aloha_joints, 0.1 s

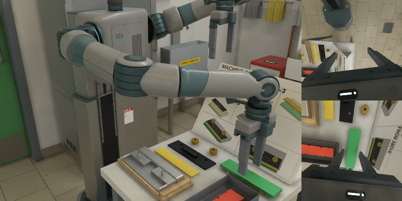R joints 88 17 -94 64 -90 85 -121, 746 -113 54, 0 0 -100, 21 98 0, 60. L joints 118 46 -90 124 -63 95 -101, 452 205 296, 0 0 -100, 0 100 0, 128. Torso joints 727. Base. Camera 1005 -836 579, -62 68 -39, 75 67 -2
[2.054, 0.808, -1.578, 2.165, -1.105, 1.663, -1.762, 1.00, 1.536, 0.303, -1.641, 1.121, -1.568, 1.482, -2.116, 0.47, 0.727, 0.000, 0.000, 0.000]

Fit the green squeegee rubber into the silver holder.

[2.054, 0.808, -1.578, 2.165, -1.105, 1.663, -1.762, 1.00, 1.532, 0.301, -1.642, 1.118, -1.570, 1.478, -2.117, 0.47, 0.727, 0.000, 0.000, 0.000]
